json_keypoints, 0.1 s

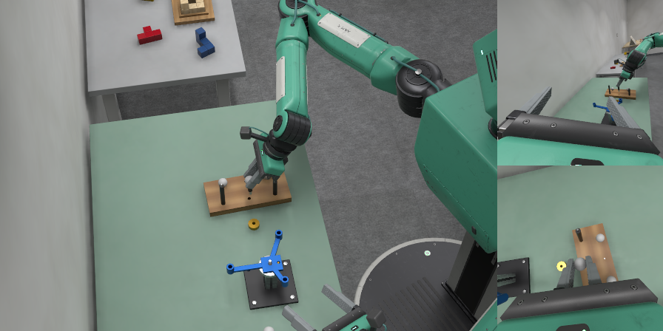R 475 -370 898, 48 -17 -86, -35 -94 -1, 22. L 604 93 1138, 24 -97 -7, -88 -18 -43, 110. Camera 1011 638 2488, -28 -53 -80, -87 50 -3
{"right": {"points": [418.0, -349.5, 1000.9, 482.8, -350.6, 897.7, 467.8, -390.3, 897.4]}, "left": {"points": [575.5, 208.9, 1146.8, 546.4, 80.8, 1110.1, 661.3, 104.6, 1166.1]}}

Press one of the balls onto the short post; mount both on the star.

{"right": {"points": [421.1, -318.0, 1034.9, 482.7, -323.5, 931.5, 477.4, -342.8, 931.4]}, "left": {"points": [575.9, 209.1, 1146.3, 546.8, 80.9, 1109.7, 661.7, 104.7, 1165.7]}}
